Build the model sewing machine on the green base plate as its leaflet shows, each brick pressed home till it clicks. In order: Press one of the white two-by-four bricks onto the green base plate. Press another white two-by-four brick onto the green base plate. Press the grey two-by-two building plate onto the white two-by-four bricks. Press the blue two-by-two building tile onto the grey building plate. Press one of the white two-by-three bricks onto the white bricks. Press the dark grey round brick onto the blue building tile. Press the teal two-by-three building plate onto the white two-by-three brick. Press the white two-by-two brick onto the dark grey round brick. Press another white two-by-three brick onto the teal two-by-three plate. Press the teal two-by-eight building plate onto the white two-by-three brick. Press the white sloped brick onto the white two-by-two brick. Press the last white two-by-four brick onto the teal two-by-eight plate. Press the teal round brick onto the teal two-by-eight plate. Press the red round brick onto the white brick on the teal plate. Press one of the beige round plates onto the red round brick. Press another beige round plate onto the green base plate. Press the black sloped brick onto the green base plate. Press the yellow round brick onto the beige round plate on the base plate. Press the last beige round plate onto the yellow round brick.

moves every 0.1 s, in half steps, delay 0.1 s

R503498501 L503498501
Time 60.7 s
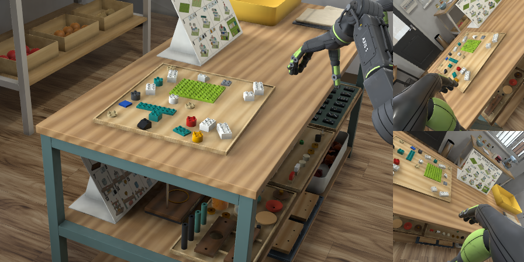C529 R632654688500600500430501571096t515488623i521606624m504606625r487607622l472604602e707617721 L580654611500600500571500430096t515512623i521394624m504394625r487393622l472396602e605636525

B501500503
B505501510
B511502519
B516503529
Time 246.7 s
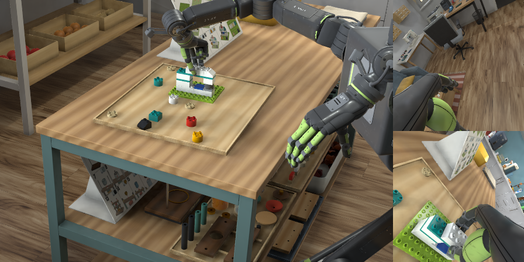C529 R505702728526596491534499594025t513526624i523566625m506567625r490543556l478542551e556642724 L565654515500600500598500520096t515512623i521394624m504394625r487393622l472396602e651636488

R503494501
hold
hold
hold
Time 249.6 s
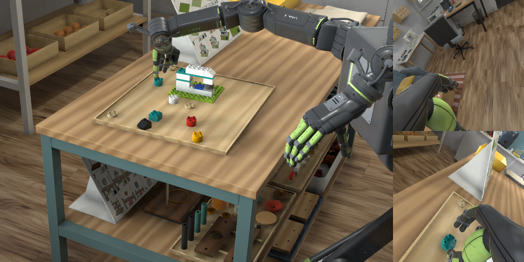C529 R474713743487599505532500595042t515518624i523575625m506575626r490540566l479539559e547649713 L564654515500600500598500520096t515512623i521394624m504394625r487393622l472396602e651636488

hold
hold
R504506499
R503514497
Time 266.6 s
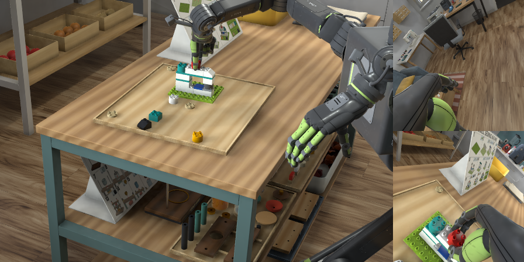C529 R505697727496600499509501600024t515526624i524564625m506565624r489543556l478542551e571639737 L565654515500600500598500520096t515512623i521394624m504394625r487393622l472396602e651636488

R500494500
hold
R502496499
hold
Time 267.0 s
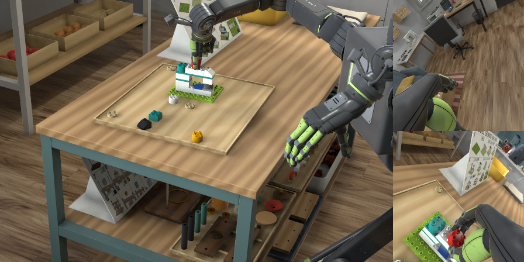C529 R505697727497600499509501600024t515526624i524565625m506565625r489543556l478542551e571638737 L565654516500600500598500520096t515512623i521394624m504394625r487393622l472396602e651636488

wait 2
R500496500t500508498i499495499m500497499
R500490500t501500500i500499500m500499500
R502476499t500498500i500502500m500502500
R502464499t500496500i500504500m500504500
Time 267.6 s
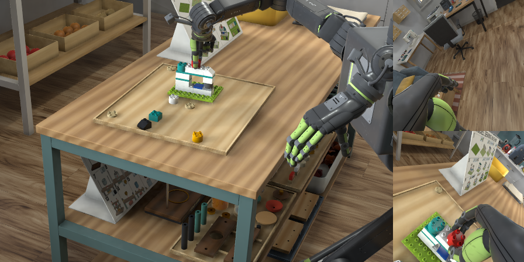C529 R505694727497600499509501600027t515524624i524566626m506566625r489543556l478542551e571638737 L565654516500600500598500520096t515512623i521394624m504394625r487393622l472396602e651636488

R502460499t500493500i500510500m500508500r500499502l500499501
R500466500t500495500r501496504l501498505
R500480500t500497500i499505500r500499505l500499503
Rm501502500r500499503l501498505
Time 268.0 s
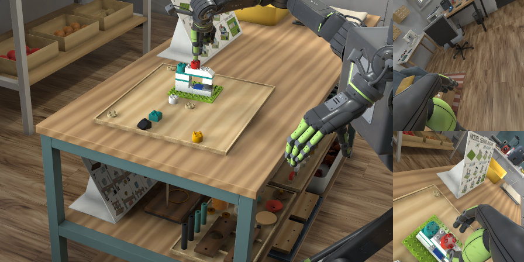C529 R505688727497600499509502600041t515518624i524575626m506574625r490541559l478540554e572636737 L565654515500600500598500520096t515512623i521394624m504394625r487393622l472396602e651636488

Rt500501500r500501504l501499504
hold
Rr500500502l500500501
Rt500497501i499504501m499496498r500499501
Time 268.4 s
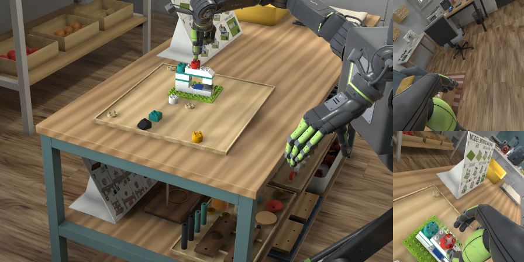C529 R505688727497600499509502600041t515519624i523575626m507575625r490541563l479539558e572636737 L565654515500600500598500520096t515512623i521394624m504394625r487393622l472396602e651636488

Rt500487502i497515502m499483488
Rt500477501i495523500m499470468r500499501
Rt501474498i495521498m500475458r500500502l501500501
Rt501481497i495516496m501487464
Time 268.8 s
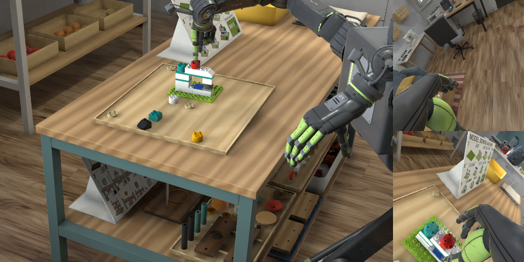C529 R505688727497600499509502600055t514501626i520594627m505550603r490540564l478539558e572636737 L565654515500600500598500520096t515512623i521394624m504394625r487393622l472396602e651636488

Rm501498485
Rm501499494l500500501
Rm500500497
hold
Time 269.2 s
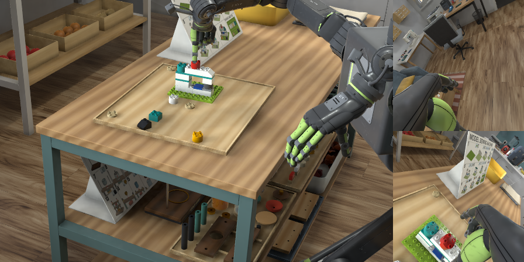C529 R505688727497600499509502600072t516488623i516605624m506543576r490540566l479539560e572636737 L565654515500600500598500520096t515512623i521394624m504394625r487393622l472396602e651636488

hold
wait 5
R478506487502492499500t499509502i499492502
R454516471502484499500t499516501i499482498
R436524458503476501500t500516499
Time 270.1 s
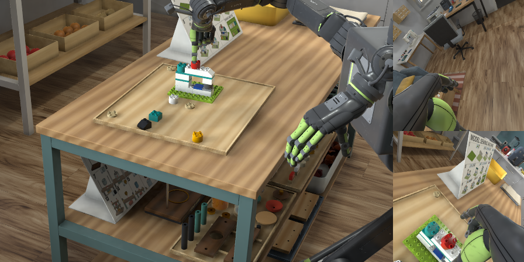C529 R502689725497600499505501600065t515492624i515601625m506544575r490540566l479539560e568635734 L565654516500600500598500520096t515512623i521394624m504394625r487393622l472396602e651636488

R426526454504470500500t500511495i500488491
R426526454504468500500t500510489i501488484e451492452
R431526456503466501500t501510485i502489487
R436524458503466501500t501510487i500497492
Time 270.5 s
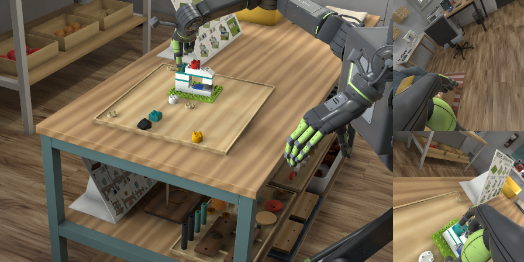C529 R488694717498600501486498599040t515508619i515582616m506544575r490540566l479539560e560634726 L565654515500600500598500520096t515512623i521394624m504394625r487393622l472396602e651636488

R439522459504466500500t500505492i500498498
R440520461504466500500t500503497
R440522461503466503500i501496499m500500499
R440522463503464503500t500503500i501495499m500500498r500500499l500500498
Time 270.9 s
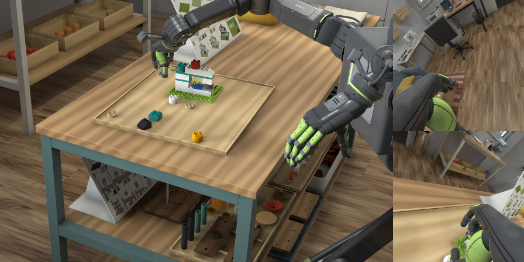C529 R474700708498600504461496592027t516517606i516576608m506544575r490540566l479539560e551636717 L565654515500600500598500520096t515512623i521394624m504394625r487393622l472396602e651636488

R440520463503464503500t500501500i500500501m500500499r500500501l501500500
R438520462503466503500i499502501m500500501
R438522462503466503500m500500501r500500501l500500501
R435524459501466504500
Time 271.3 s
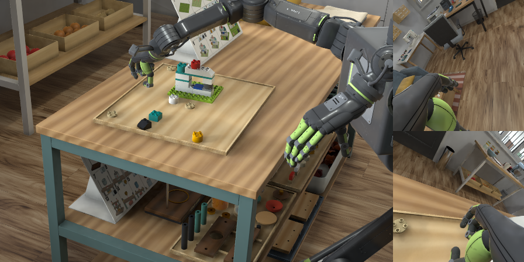C529 R459705699495600506438493578025t516519606i516574608m506543574r490540566l479539559e545640709 L565654515500600500598500520096t515512623i521394624m504394625r487393622l472396602e651636488

R432526458501466504500
R429528457504468505500
R432528458502472506500
R449530468501480504500
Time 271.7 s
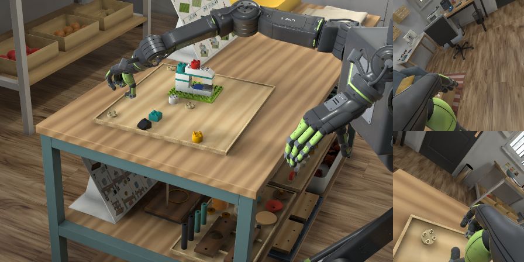C529 R444711690492599506421490560025t516519606i516575608m506544574r490540566l478539560e539648696 L565654515500600500598500520096t515512623i521394624m504394625r487393622l472396602e651636488

R467528483501488502500
R484516493
hold
hold
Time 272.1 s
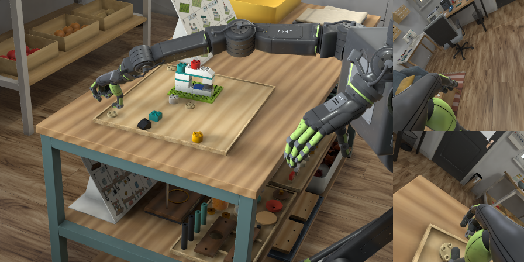C529 R436717685491599506415489551025t516519606i516575608m506544574r490540566l478539560e536657683 L564654515500600500598500520096t515512623i521394624m504394625r487393622l472396602e651636488

R501496504501500502500
hold
hold
hold
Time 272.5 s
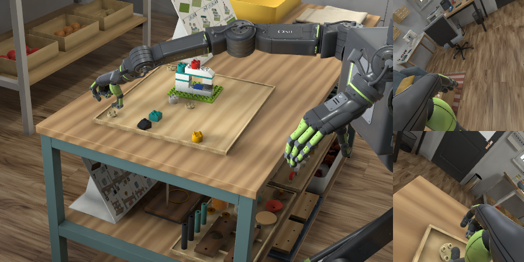C529 R436717685490599506415488551025t516519606i516575608m506544574r490540566l478539560e536657683 L565654515500600500598500520096t515512623i521394624m504394625r487393622l472396602e651636488

hold
R503498503
hold
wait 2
R501506504
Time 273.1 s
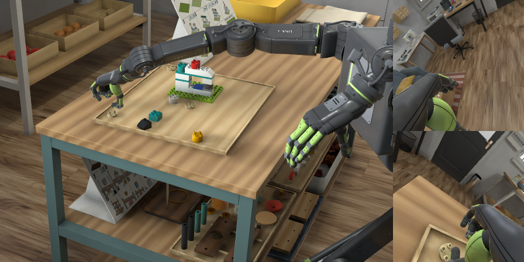C529 R436717685490599506415488551025t516519606i516575608m506544574r490540566l478539560e536657683 L565654515500600500598500520096t515512623i521394624m504394625r487393622l472396602e651636488

R500514504
R497518503
R497516503
R501516502
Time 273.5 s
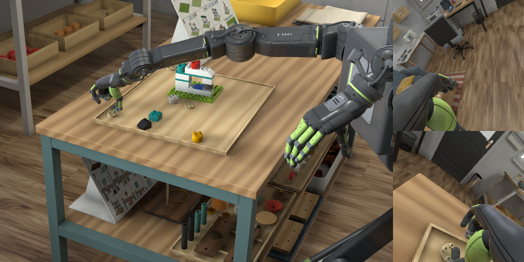C529 R435720686490599506415488551025t516519606i516575608m506544574r490540566l478539560e536660681 L565654515500600500598500520096t515512623i521394624m504394625r487393622l472396602e651636488

R503512503
R507506508
R514502514
R520502518
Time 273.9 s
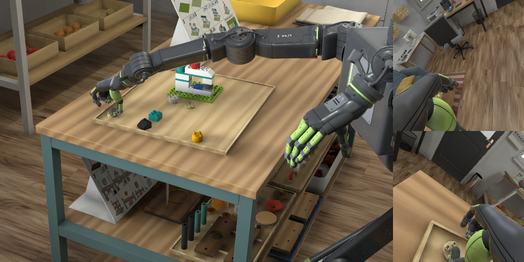C529 R436722687490599507415488551025t516519606i516575608m506544574r490540566l478539560e536660683 L565654515500600500598500520096t515512623i521394624m504394625r487393622l472396602e651636488

R523502521
R526502522
R523502521
R519502516t499498501
